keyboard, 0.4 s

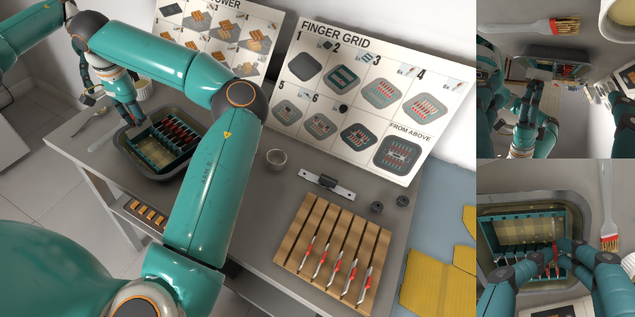R -235 492 511, 5 99 11, -72 -4 69, 1, tips 0 -10 145, 12 9 147, -12 8 147. L -318 471 655, 62 49 -62, 68 6 73, 126, tips 0 75 146, 12 -73 146, -12 -73 146. Camera 594, 3 78 63, 100 -4 0

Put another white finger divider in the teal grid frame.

R> a2 f9 w1 x1
